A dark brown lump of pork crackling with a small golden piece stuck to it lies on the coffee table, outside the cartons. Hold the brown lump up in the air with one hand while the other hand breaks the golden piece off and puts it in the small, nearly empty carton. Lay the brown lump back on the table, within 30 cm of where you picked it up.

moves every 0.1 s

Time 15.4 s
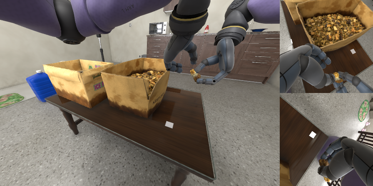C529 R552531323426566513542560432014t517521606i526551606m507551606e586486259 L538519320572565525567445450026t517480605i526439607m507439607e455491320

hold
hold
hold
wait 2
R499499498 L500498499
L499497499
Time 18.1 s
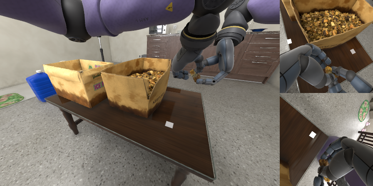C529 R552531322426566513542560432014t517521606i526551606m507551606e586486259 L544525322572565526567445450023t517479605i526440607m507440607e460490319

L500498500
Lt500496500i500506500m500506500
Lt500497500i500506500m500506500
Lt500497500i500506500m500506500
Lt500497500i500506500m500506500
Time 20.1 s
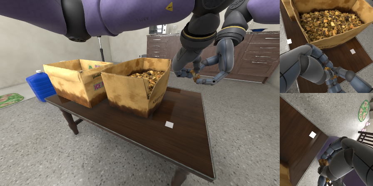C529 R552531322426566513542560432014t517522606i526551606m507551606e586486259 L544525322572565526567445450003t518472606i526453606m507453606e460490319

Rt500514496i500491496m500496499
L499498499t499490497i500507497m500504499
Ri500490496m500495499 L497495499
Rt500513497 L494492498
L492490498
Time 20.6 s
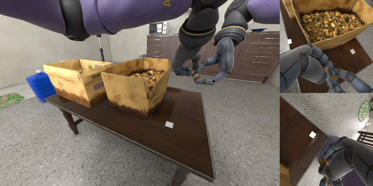C529 R552531322426566513542560432012t517524605i526551607m507551607e586486259 L543524321572565526567445450002t518471605i526453607m507453607e459489320

L490489498
L490488498
L491488497e494491503
Le496492502
L498497499
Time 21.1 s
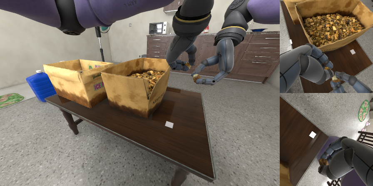C529 R552531323426566513542560432012t517524605i526551607m507551607e586486259 L539519321572565526567445450002t518471605i526453607m507453607e456485321

hold
hold
Rt499512497i500491496m500496499 Lt498492497
Rt499509498i500493497m500497499 Lt498494498i500505498m500503499
Rt499508498i500494497m500498499 Lt497495498i500504498m500502499
Rt499506498 Lt497496499i500503499
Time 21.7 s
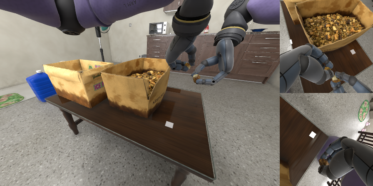C529 R552531323426566513542560432012t517523606i526551607m507551607e586486259 L539519321571565526567445450002t518471605i526453607m507453607e456485321

Ri500495498m500499500
Rt499505499 Lt498496499
Rt499505499i500496499 L498498499i500502499m500501500
L488495500498500501500
L476491501497500502500
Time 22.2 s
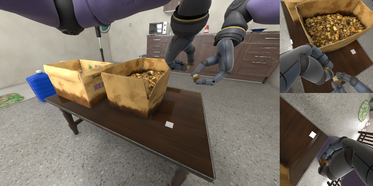C529 R552531323426566513542560432013t517522605i526551607m507551607e586486259 L537519321571566525568445451004t517472606i526453607m507453607e454485322

Rt500504499 L463487502496500503500e466483507
L454485502494500504500e457479506
L449484503493500504500e452485502
L449484504493501504500
L450486508494501504500
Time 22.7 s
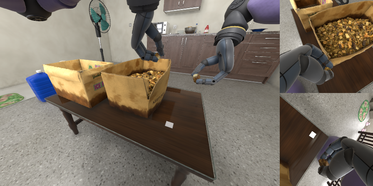C529 R552531322426566513542560432014t517522605i526551607m507551607e586486259 L512511323567573517571445457004t517472606i526453607m507453607e430477323

L452486512494500504500
L452487515494500505500
L453488518494500505500
L454489520494500504500
L454489523494500504500
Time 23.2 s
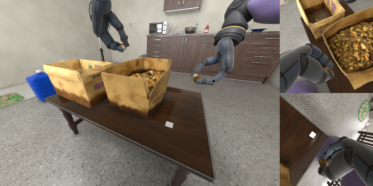C529 R552530323426566513542560432014t517522605i526551607m507551607e586486259 L485505332561579508576446463004t517472606i526453607m507453607e405473315

L455490525494500504500
L457490526494500504500e476494484
L458491528495500504500e480495486
L458491529495500504500e487497490
L459493530495501504500e493497494
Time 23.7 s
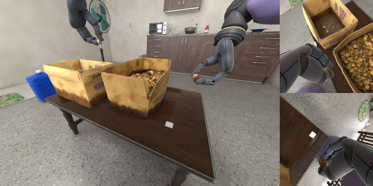C529 R552531323426566513542560432014t517522605i526551607m507551607e586486259 L461501348555584498579447469004t517472606i526453607m507453607e391470306

L460492531495501503500
L460494532495500503500
L462496533495500503500
L462498533495500504500
L462501532496500504500
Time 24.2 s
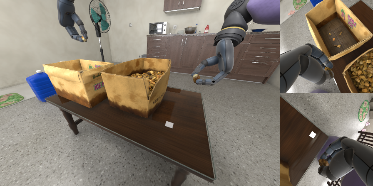C529 R552531323426566513542560432014t517522605i526551607m507551607e586486259 L439500367550586489582449474004t517472606i526453607m507453607e391469306

L462507532496500503500
L464513532496500503500
L467522530496500503500
L472530526496500503500
L480538520
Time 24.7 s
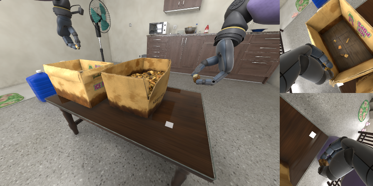C529 R552531323426566513542560432014t517522605i526551607m507551607e586486258 L419510384545587481585452479004t517472606i526453607m507453607e400470313

L488545514499500502500
L495549508
L501551504
L503551501
L504550500
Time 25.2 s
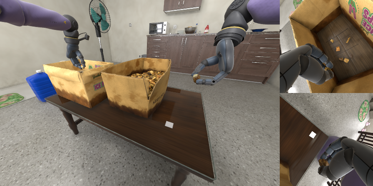C529 R552531323426566513542560432014t517522605i526551607m507551607e586486258 L416537389544588480586453479004t517472606i526453607m507453607e407480316

L505550499
L505549497
L505543495
L505536494
L505528494
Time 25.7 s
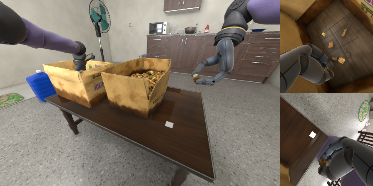C529 R552531322426566513542560432014t517522605i526551607m507551607e586486258 L419563388544588480585453479004t517472606i526453607m507453607e416492317

L504522493
L504516494
L503511495
L502504496
hold
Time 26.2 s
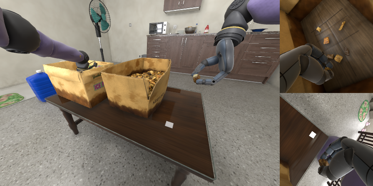C529 R552531322426566513542560432014t517522605i526551607m507551607e586486258 L420573387544588480585453479004t517472606i526453607m507453607e421497317

hold
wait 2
L501503494
L501509493
L501512492
L502511493
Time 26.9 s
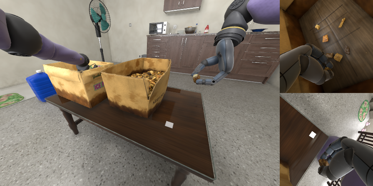C529 R552531323426566513542560432014t517522605i526551607m507551607e586486258 L420577385543588480586453479004t517472606i526453607m507453607e422499316

L502508493
L502505494
hold
L501498496
hold
hold
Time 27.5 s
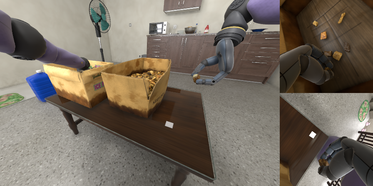C529 R552531323426566513542560432014t517522605i526551607m507551607e586486258 L421581384544588480586453479004t517472606i526453607m507453607e424501316

hold
Lt499496499i500502499
Lt500499500i500501500m500501500
Lt500501500i500499500m500499500
Lt500503500i500497500m500497500
Lt500505500i500494500m500494500
Lt500511500i500488500m500488499
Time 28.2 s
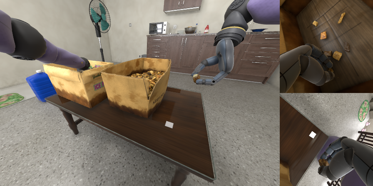C529 R552531323426566513542560432014t517522605i526551607m507551607e586486258 L421581384544588480585453479012t517476606i526449607m507449607e424501316

Lt500507499m500489499
Lt499503499i500493499
Lt499499500m500497500
hold
hold
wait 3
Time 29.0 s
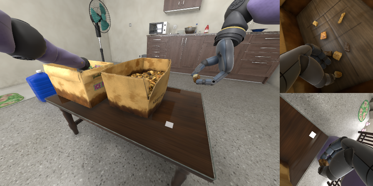C529 R552531323426566513542560432014t517522605i526551607m507551607e586486258 L421581384544588480585453479025t516480606i526439606m507439606e424501316

L500495497
L499489498
L499480500
L497470503
L496462505
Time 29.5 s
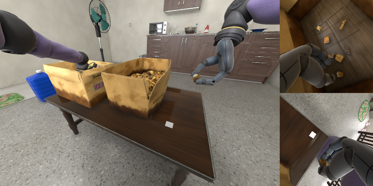C529 R552531322426566513542560432014t517522605i526551607m507551607e586486258 L420572386544588480586453479025t516480606i526439606m507439606e419497316

L495456505
L494452504
L495451502
L497454500
L499471499
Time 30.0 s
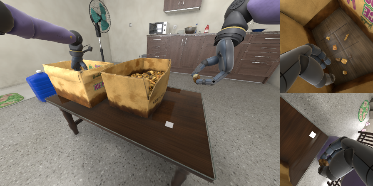C529 R552531322426566513542560432014t517522605i526551607m507551607e586486258 L417548389543588480586453479025t516480606i526439606m507439606e410486316

L500489498
hold
hold
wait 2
L501497497
hold
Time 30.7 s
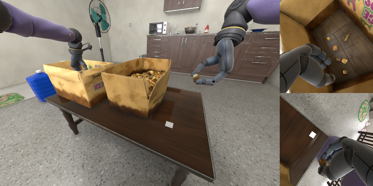C529 R552531323426566513542560432014t517522605i526551607m507551607e586486258 L417547389544588480586453479025t516480606i526439606m507439606e409485316

hold
hold
R500502498503498498500 L499477497
R499506497507496495500 L498457496
R499510496510494493500 L498448495
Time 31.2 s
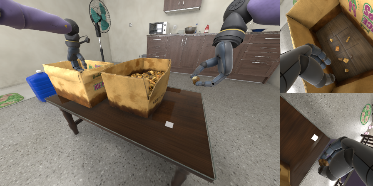C529 R552533322429569514548562438014t517522605i526551607m507551607e588487257 L416536388543588480586453479025t516480606i526439606m507439606e406481315

R499513497512492492500 L499450494501500500500
R499514497513491492500 L499451491502500499500
R499514497513491492500 L500452487503500498500
R498514497513491491500 L500454482506500497500
R498514497513491491500 L501457477508500496500
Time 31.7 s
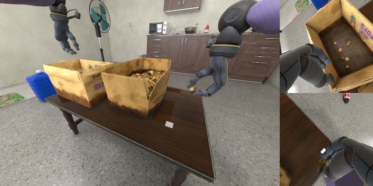C529 R551542321438576520567565464014t517522605i526551607m507551607e594491253 L416510382547588487584452475025t516480606i526439606m507439606e395472309

R498514496512491492500 L502465476508500496500
R500514497512491492500e507504494 L502474479507500496500
R499514498513491491500 L502482484505500497500
R499514497513492491500 L501487488504500498500
R499515497513492492500 L501492493
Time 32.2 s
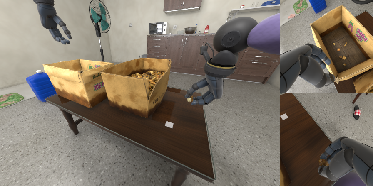C529 R551551321447580528581558492014t517522605i526551607m507551607e598494250 L417500374551586496581450470025t516480606i526439606m507439606e384470300

R499514497513491492500
R499515497513491491500
R499515497513491491500
R499515497513491491500e502508496
R499516497513492492500e501508496
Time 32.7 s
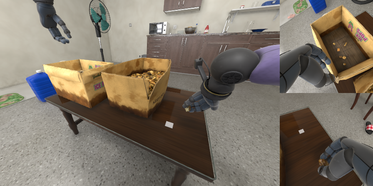C529 R550559320454580538589543517014t517522605i526551607m507551607e600499246 L417499374551586496581450470025t516480606i526439606m507439606e384470300

R499516498513492492500e500511494
R499516497513491491500e498518491
R500518497512491491500e498524488
R500519498513491492500e497527485
R500520498513491492500e495528484
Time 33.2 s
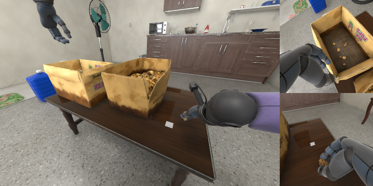C529 R550570319459576550588520543014t517522605i526551607m507551607e600509240 L417499374551586496581450470025t516480606i526439606m507439606e384470300

R500521498513492491500e492528484
R500524499511493493500e490528484
R500525499509494495500e488526485
R500521499506496496500e488522486
R500514499504497497500e489518489
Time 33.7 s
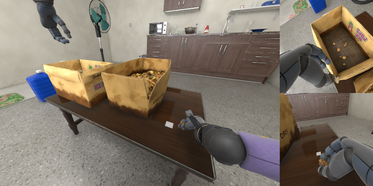C529 R549583319461572557584502554014t517522605i526551607m507551607e595523231 L417499374551586496581450470025t516480606i526439606m507439606e384470300

R500507499
R500501499501500500500
hold
hold
hold
Rt501504500i500495498
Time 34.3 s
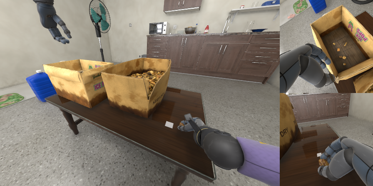C529 R549585319461572558584501555014t517522605i526551607m507551607e594525230 L417499374551586496581450470025t516480606i526439606m507439606e384470300

R501498500
hold
R501498500
hold
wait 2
R500500499
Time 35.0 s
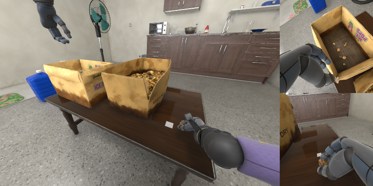C529 R550584319461572558584501555014t518521606i526551607m507551607e594525230 L417499374551586496581450470025t516480606i526439606m507439606e384470300

R500501499e496505498
R500503499e495507496
R500503499e495507496
R500502500e495505497
R500503499
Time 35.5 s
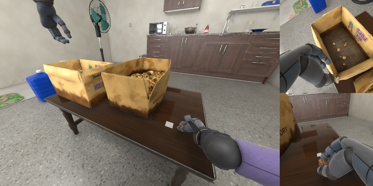C529 R549586319461572558584501555014t518521606i526551607m507551607e592528228 L417499374551586496581450470025t516480606i526439606m507439606e384470300

R501503499
R501503499t499505499i500496498
R500498499
hold
hold
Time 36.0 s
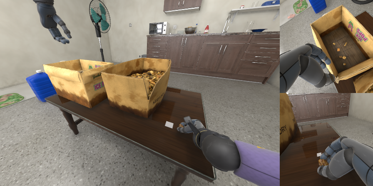C529 R550587319461572558584501555014t517521606i526551607m507551607e592528227 L417499374551586496581450470025t516480606i526439606m507439606e384470300

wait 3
Rt499504499
Rt500502500i500498500
Rt500499500i500501500m500501500
R500498499t500497500i500503500m500503500
Rt500496500i500505500m500505500
Rt500488499i500515499m500515499
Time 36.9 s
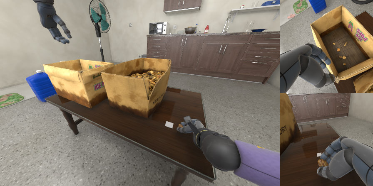C529 R549587319461572558584501555019t517519606i526553607m507553607e592528227 L417499374551586496581450470025t516480606i526439606m507439606e384470300

R501498499t500481499i500523499m500523499
Rt500487499
R500498500i500512500m500512500
R500497500
R500493499
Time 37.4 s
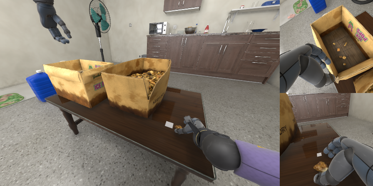C529 R550587319461572558584501555057t517504605i526576607m507576607e592528227 L417499374551586496581450470025t516480606i526439606m507439606e384470300

R501488497
R503480496
R503473494
R506464491e519487498
R507457488e523483497
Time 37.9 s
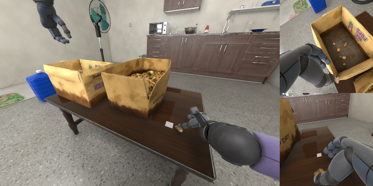C529 R551575316461572558584501555057t517504605i526576607m507576607e599524226 L417499374551586496581450470025t516480606i526439606m507439606e384470300

R509455486e523482495
R509456486e521483494
R508463487e517485495
R506470490
R504478493
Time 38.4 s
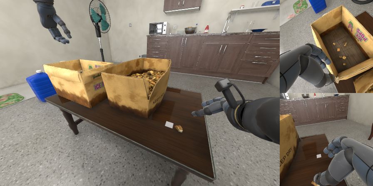C529 R556554310462572558584501555057t517504605i526576607m507576607e609516223 L417499374551586496581450470025t516480606i526439606m507439606e384470300

R503485494500499499500
R502491497
R501496499
hold
R500499499
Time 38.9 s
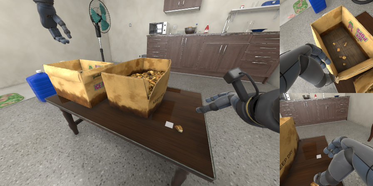C529 R556550309462572558583500555057t517504605i526576607m507576607e611514222 L417499374551586496581450470025t516480606i526439606m507439606e384470300

hold
hold
hold
hold
hold
